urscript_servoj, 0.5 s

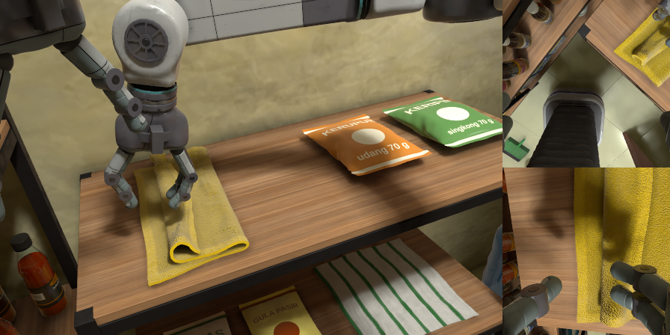R joints 87 44 -85 77 -98 74 -18, 655 -220 932, 20 9 -97, -61 -77 -20, 42, tips 0 -30 145, 12 29 147, -12 29 147. L joints 87 1 -62 84 76 -116 167, 558 -73 1103, 0 0 -100, 0 -100 0, 126, tips 0 75 145, 12 -74 147, -12 -74 147. Torso joints 264. Camera 270 80 1244, 48 -71 -51, -85 -52 -9
servoj([1.5212, 0.7674, -1.4893, 1.3463, -1.7124, 1.2929, -0.3090]) # right
rq_move(170) # right
set_thumb([0.000, -0.030, 0.145]) # right
set_index([0.012, 0.029, 0.147]) # right
set_middle([-0.012, 0.029, 0.147]) # right
servoj([1.5114, 0.0214, -1.0905, 1.4644, 1.3300, -2.0182, 2.9176]) # left
rq_move(0) # left
set_thumb([0.000, 0.075, 0.145]) # left
set_index([0.012, -0.074, 0.147]) # left
set_middle([-0.012, -0.074, 0.147]) # left
set_torso([0.264])

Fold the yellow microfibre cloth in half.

servoj([1.5499, 0.7926, -1.5748, 1.4362, -1.6125, 1.3158, -0.2406]) # right
rq_move(169) # right
servoj([1.5107, 0.0218, -1.0910, 1.4642, 1.3293, -2.0174, 2.9169]) # left
